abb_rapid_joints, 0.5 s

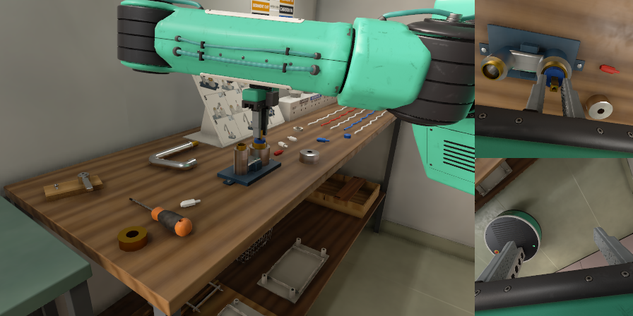R joints 1 114 14 103 117 -98 18, 442 -520 326, 0 0 -100, 0 -100 0, 110. L joints 99 49 -100 114 -85 84 -92, 526 212 104, -1 0 -100, 40 -92 0, 22. Torso joints 598. Base. Camera -168 676 351, 81 -46 -36, -49 -87 1
T_ROB_R: MoveAbsJ [1.3,113.8,14.0,103.2,117.0,-98.2,17.9], vmax, fine, tool0;
T_ROB_R: g_MoveTo 110.0;
T_ROB_L: MoveAbsJ [99.0,48.6,-100.2,113.6,-85.4,84.4,-92.2], vmax, fine, tool0;
T_ROB_L: g_MoveTo 22.2;
Set_torso [597.8];
Set_base [0.0,0.0,0.0];

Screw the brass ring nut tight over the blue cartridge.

T_ROB_R: MoveAbsJ [1.4,113.8,14.0,103.3,117.0,-98.2,18.0], vmax, fine, tool0;
T_ROB_L: MoveAbsJ [102.9,56.8,-98.1,118.2,-82.3,88.7,-77.7], vmax, fine, tool0;
T_ROB_L: g_MoveTo 35.6;
